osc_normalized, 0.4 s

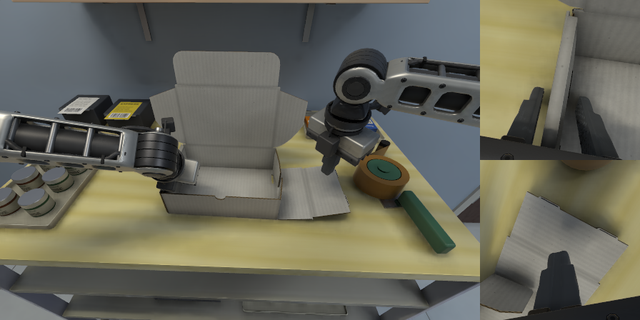R 459 -192 92, 13 -9 -99, -80 -59 -5, 0. L 498 153 26, 57 11 -81, -8 -98 -19, 36. Base. Head 0 41. Camera 122 -1 409, 75 0 -66, 0 -100 0

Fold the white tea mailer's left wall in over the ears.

[-0.027, -0.334, -0.226, -0.161, -0.092, 0.784, 1.00, -0.001, -0.010, 0.004, -0.033, 0.007, 0.006, 0.35, 0.000, 0.000, 0.000, 0.000, 0.000]
